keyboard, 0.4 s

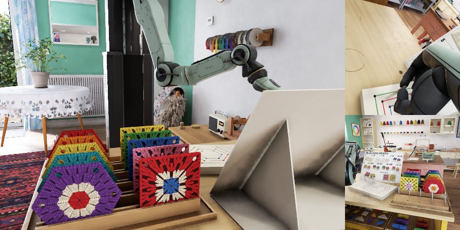R 349 197 797, -1 100 0, 80 0 -60, 0, tips 22 44 129, 25 66 131, 8 52 85, -13 49 76. Camera 304, 0 20 98, 100 -2 0

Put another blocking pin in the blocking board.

> f5 w1
